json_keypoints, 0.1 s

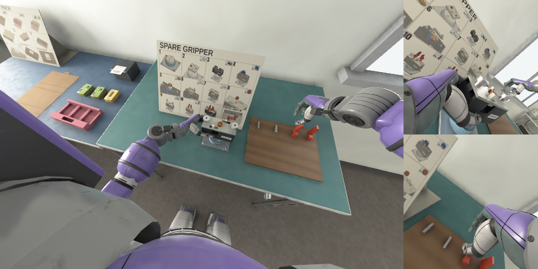R 482 -261 973, 3 2 -100, 100 8 3, 15, tips 16 25 124, 16 66 125, 7 43 74, -10 40 66. L 380 46 920, -3 -98 -19, -100 4 -1, 50, tips 15 -14 124, 21 -79 126, 4 -79 125, -12 -79 122. Base. Head 15 61. Camera 85 17 1402, 47 13 -87, 26 -97 0
{"right": {"points": [478.3, -264.0, 1092.7, 464.9, -262.4, 972.2, 499.3, -259.8, 973.3], "thumb": [15.7, 25.2, 123.6], "index": [15.8, 66.3, 124.7], "middle": [6.5, 43.3, 73.6], "ring": [-10.0, 40.3, 65.6]}, "left": {"points": [384.0, 163.7, 943.2, 344.9, 47.3, 919.8, 414.8, 44.8, 920.2], "thumb": [15.4, -13.9, 124.2], "index": [21.2, -78.6, 125.6], "middle": [4.3, -79.1, 125.2], "ring": [-11.9, -78.6, 121.9]}, "base": [0.0, 0.0, 0.000], "head": [0.262, 1.065]}

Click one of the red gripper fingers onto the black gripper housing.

{"right": {"points": [503.7, -298.5, 1081.4, 474.2, -297.5, 963.4, 513.7, -296.3, 960.2], "thumb": [15.0, 22.2, 124.4], "index": [15.1, 70.8, 125.1], "middle": [6.2, 43.3, 74.2], "ring": [-10.0, 40.3, 66.0]}, "left": {"points": [383.6, 163.9, 941.6, 352.0, 47.3, 918.2, 406.8, 45.3, 918.2], "thumb": [16.1, -50.9, 114.2], "index": [21.1, -57.5, 121.5], "middle": [3.7, -68.2, 123.1], "ring": [-12.4, -72.9, 121.2]}, "base": [0.0, -0.1, 0.000]}
